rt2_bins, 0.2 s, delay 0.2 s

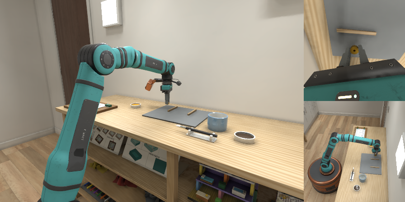R 808 237 897, 0 0 -100, -82 -57 0, 24. Base. Camera 36 -621 1180, 58 78 -23, 80 -60 -2

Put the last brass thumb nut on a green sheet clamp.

0 106 149 132 129 127 157 255 128 128 128
